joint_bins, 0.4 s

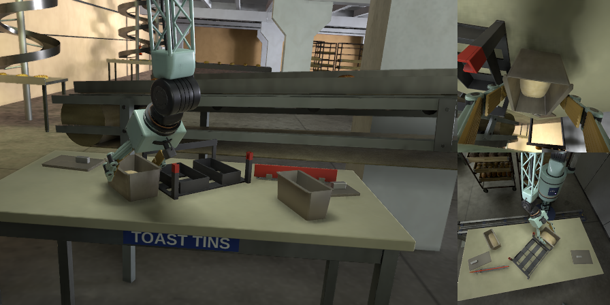R joints 35 48 125 -82 -41 10, 712 -202 64, 52 44 -73, -65 76 0, 125. Torso joints 225. Base. Camera -323 -491 423, 96 1 -27, 3 -100 6

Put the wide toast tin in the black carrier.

128 128 128 128 128 128 138 128 128 128 128
